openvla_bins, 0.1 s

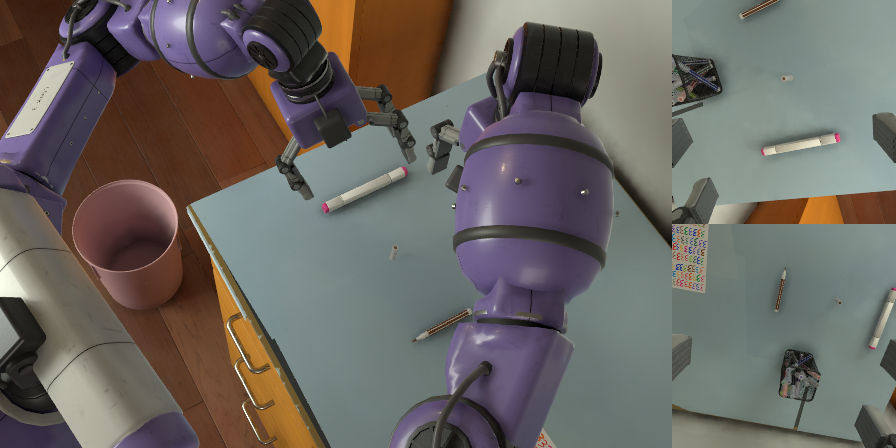R 172 -19 943, -4 46 89, -49 -79 38, 128. L 25 -72 1115, 34 56 75, -88 47 5, 127. Camera 1949, 5 -46 -89

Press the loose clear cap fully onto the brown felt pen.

127 138 144 128 128 128 177 134 134 135 129 134 134 178
